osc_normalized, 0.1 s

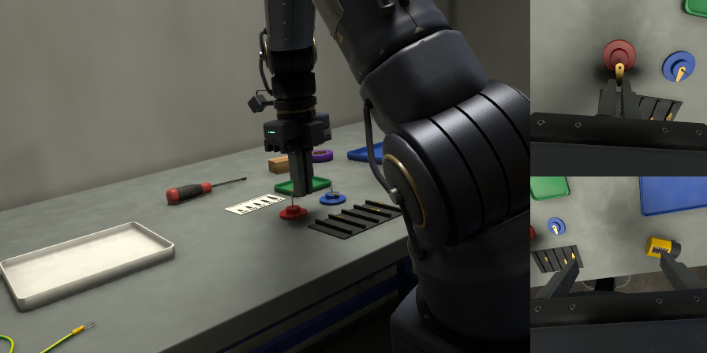R 469 -176 234, 0 0 -100, 0 -100 0, 110. L 453 93 56, 0 0 -100, 15 -99 0, 7. Camera -192 552 288, 83 -50 -25, -54 -84 -11

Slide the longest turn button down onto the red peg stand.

[0.000, 0.000, 0.000, 0.000, 0.000, 0.000, -1.00, 0.002, 0.006, -0.006, 0.000, 0.000, 0.000, 0.85]
